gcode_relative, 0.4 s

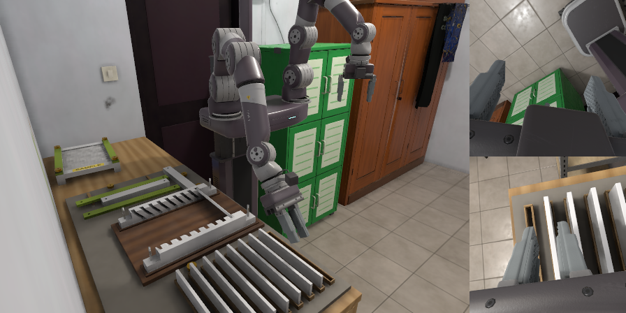R 560 -321 125, 64 0 -77, 0 -100 0, 24. L 327 210 354, 0 0 -100, -71 -70 0, 94. Base. Camera 948 -782 592, -75 53 -39, 58 81 -2

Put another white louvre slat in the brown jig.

T1 G91 G1 X0.0 Y-0.4 Z-33.6
T2 G91 G1 X0.3 Y0.1 Z-0.1
